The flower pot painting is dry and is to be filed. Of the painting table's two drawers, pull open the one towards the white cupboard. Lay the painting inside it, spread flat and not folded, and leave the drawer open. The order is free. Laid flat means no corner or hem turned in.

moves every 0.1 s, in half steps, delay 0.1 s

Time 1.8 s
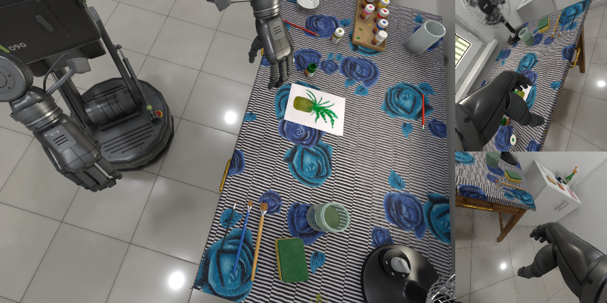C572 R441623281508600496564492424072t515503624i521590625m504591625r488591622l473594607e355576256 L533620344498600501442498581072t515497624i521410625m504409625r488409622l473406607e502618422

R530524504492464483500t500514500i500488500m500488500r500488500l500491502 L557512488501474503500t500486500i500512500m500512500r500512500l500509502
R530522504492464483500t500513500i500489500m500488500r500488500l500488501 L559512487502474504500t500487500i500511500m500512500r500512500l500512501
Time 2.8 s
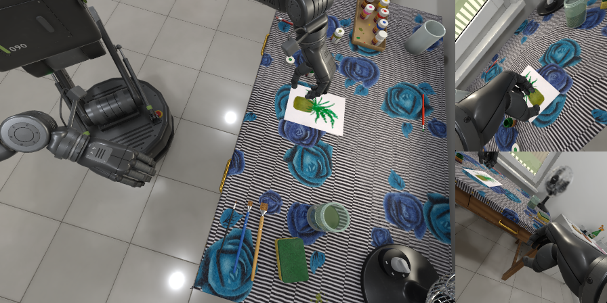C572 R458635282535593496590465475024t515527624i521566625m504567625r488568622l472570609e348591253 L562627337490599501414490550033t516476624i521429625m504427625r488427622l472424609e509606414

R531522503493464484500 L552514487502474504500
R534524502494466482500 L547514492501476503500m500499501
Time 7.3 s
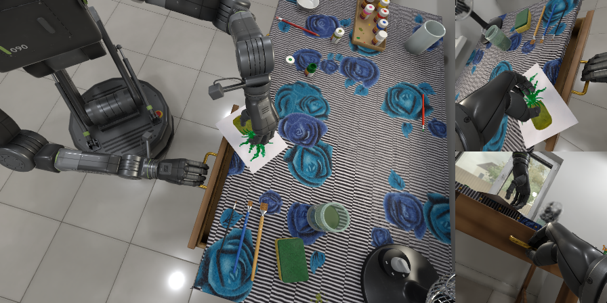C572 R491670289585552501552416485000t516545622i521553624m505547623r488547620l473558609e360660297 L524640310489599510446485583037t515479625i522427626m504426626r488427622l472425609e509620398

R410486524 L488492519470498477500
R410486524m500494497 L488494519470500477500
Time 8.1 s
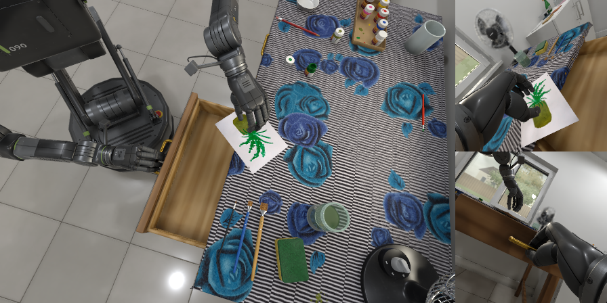C572 R457670299586552501551415486000t516543622i517552623m506545623r488545620l473556609e325667306 L522637315518594470448535578036t515479625i521428625m504427625r488427622l472425609e500618426

R430490518 L487502520471498475500e417588531
R449490514i502486494 L485504521471498475500
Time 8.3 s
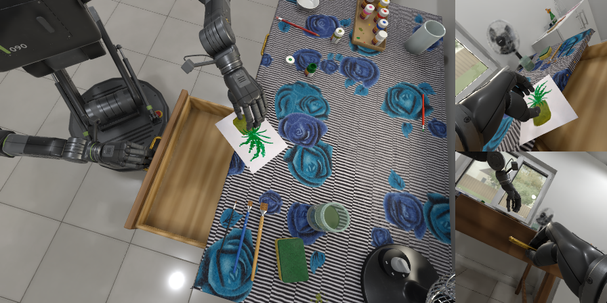C572 R448670301586552501551415486000t516543623i517552623m506545623r488545620l473556609e317667308 L521637317525588460451547573036t515479625i521428625m504427625r488427622l472425609e492628430

R471490508 L478506531470500477500
Rm499495497 L471508543469500478500
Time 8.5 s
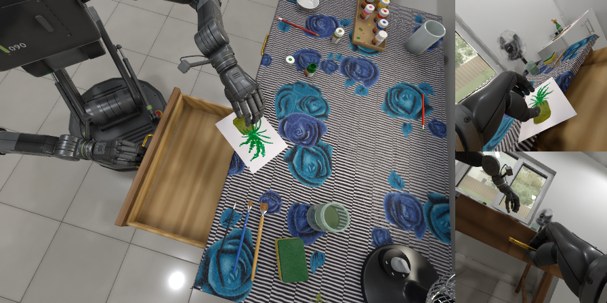C572 R443670302586551501551415486000t516543623i517552623m506545623r488545620l473555609e312666310 L520637319532581452455558567036t515479625i521428625m504427625r488427622l472425609e484636433

R496490502i502486493 L464512555471500478500
Rm500495497 L461516556473498479500
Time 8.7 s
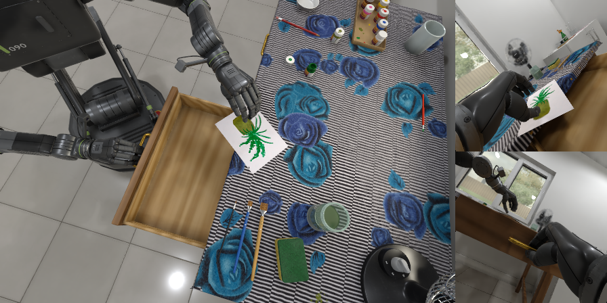C572 R442670303586551501551415486000t516542623i517551623m505545623r488545620l473555609e311665310 L518638323538573443459569560036t515479625i521428625m504427625r488427622l472425609e472643438

L465512546477500484500
L473508533483500490500
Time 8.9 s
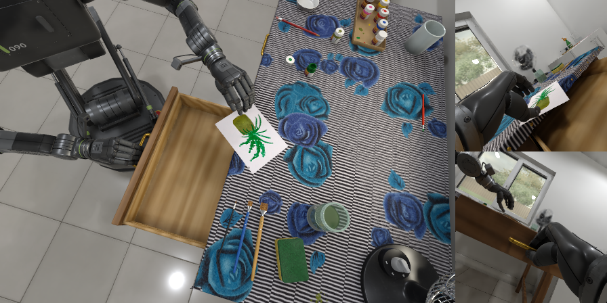C572 R442670303586551501551415486000t515542623i517551623m504544622r488545620l473555609e311665310 L515639328543564437464577553036t515479625i521428625m504427625r488427622l472425609e458647442

Rm501495497 L485502517
hold
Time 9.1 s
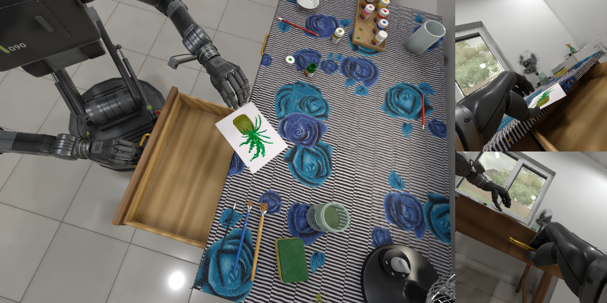C572 R442670303586551501551415486000t515542623i517551623m504545623r488545620l473555609e311665310 L512640332546558433467581548036t515479625i521428625m504427625r488427622l472425609e449648444

hold
hold
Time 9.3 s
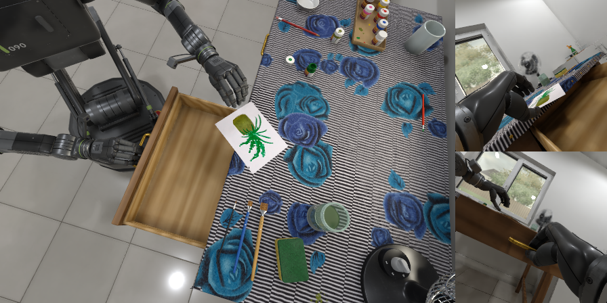C572 R442670303586551501551415486000t516542623i518550623m506545623r488545620l473555609e311665310 L512640332546557432468582547036t515479625i521428625m504427625r488427622l472425609e447649445

hold
hold
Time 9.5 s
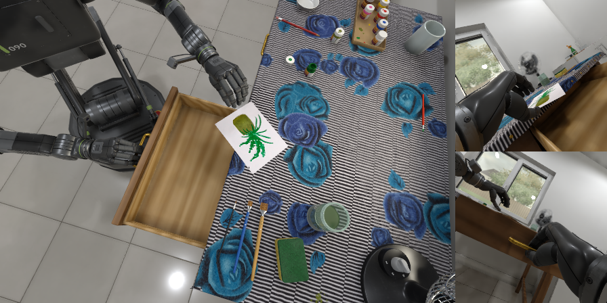C572 R442670303586551501551415486000t516542623i518550623m506545623r488545620l473555608e311665310 L512640332546557432468582547036t515479625i521428625m504427625r488427622l472425609e447649445

L496496502
L496494502
hold
L497496501
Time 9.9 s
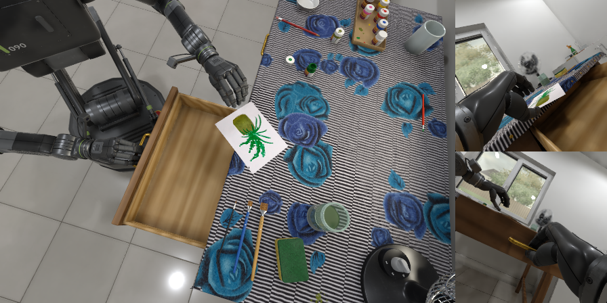C572 R442670303586551501551415486000t516542623i518550623m506545623r488545620l473555608e311665310 L512640332546557432468582547036t515479625i521428625m504427625r488427622l472425609e447648445

hold
hold
Rt502518492i501492496m499497498 L496512500498498499500
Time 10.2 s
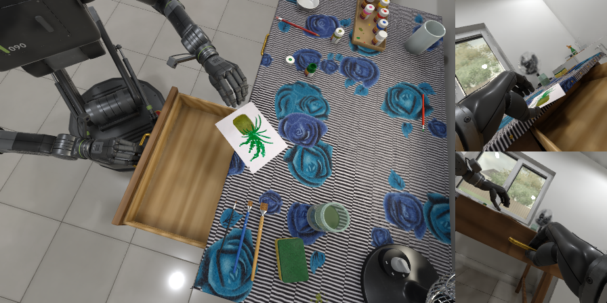C572 R442670303586551501551415486000t516542623i518550623m506545623r488545620l473555608e311665310 L512640332546557432468582548036t515479625i521428625m504427625r488427622l472425609e447648445

Rt500502500i500499500m500499500 L497526498498496499500
Rt500499500i500501500m500501500r500501500l500501500 L500534493500494500500
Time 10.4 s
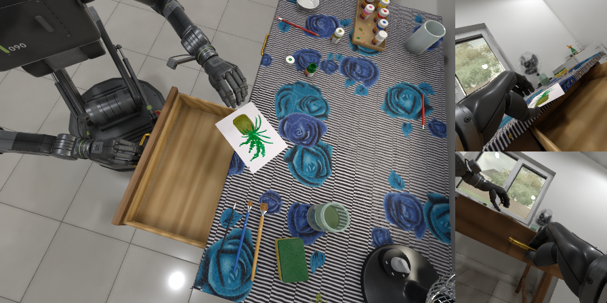C572 R442669303586551501551415486000t516541623i518550623m505545623r488545620l473554608e311665310 L511642332547557432467582547036t515479625i521428625m504427625r488427622l472425609e447649445

Rt500500499i500502500m501502500r500502500l500502500 L504532486501494498500
Rt501503498i499503500m501503500r500503500l500503500 L514522478
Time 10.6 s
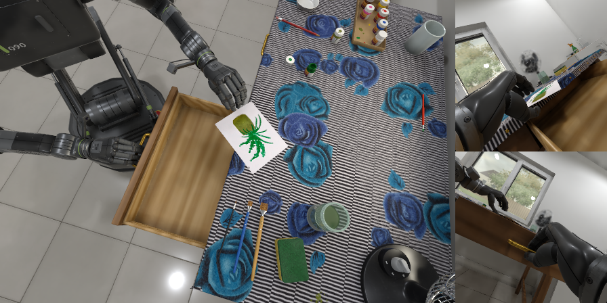C572 R442668303586550501550415486000t515535625i518550623m506546623r488545620l473555608e311665310 L512645331548557433467582546036t515479625i521428625m504427625r488427622l472425609e444652442

Rt501503498i499504500m501503500r500503500l500504500 L518510474500498500500t500496500i500502500m500502500r500503500l500502500
Rt501496499i500511501m501511501r500511501l500508500 L521500473t500494500i500504500m500505500r500505500l500504500
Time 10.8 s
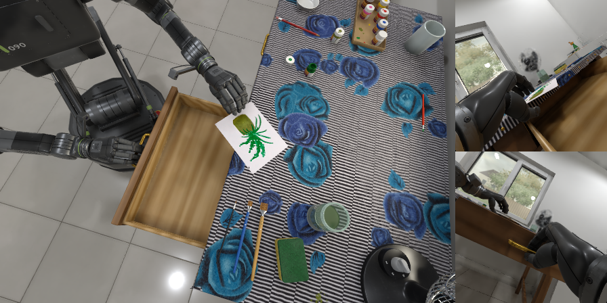C572 R442668303586551501550415486000t515535624i518551623m506547623r488547619l473557608e311665310 L513648329549557434466582546036t515479625i521428625m504428625r488427622l472425609e443655439

R496500500t501488500i501515502m501515502r500515501l500509501 L516498477i500504500r500505500l500505500
R482492498t501485500i501516502m500518502r499519502l499513501 L510494487t500495500i500504500m500505500r500505500l500505500
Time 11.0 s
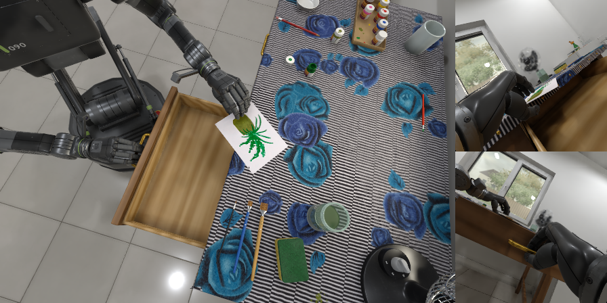C572 R442668303586551501550415485007t515533623i518557623m506554623r488554620l473562608e311665310 L515648326549557434466582546029t515474625i521430625m504431625r488431622l472428609e445656436

R469484497t500491501i501510502m498512501 L501492494t500495500i500504500m500505500r500505500l500505500
R456474494t499498501i501505501m498507501r500508501 L498488499t500495500i500504500m500505500r500505500l500505500
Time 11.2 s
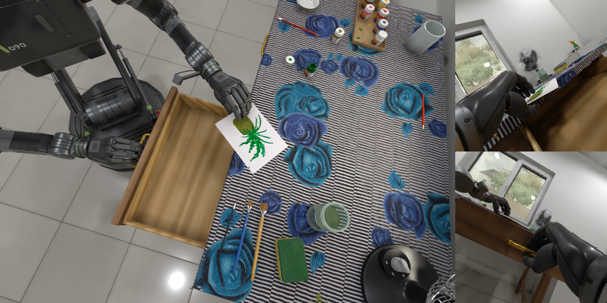C572 R440668303586551501551415485028t516523624i519567625m506565625r488565621l473570609e310665310 L516648325549557434466582546024t515472625i521433625m504434625r488434622l472431609e447657435

R453472488m499503500r500503500 L498486499t500495500i500504500m500505500r500505500l500506500
R454474465i501501500m499502500 L498484499t500495500i500504500m500505500r500505500l500506500
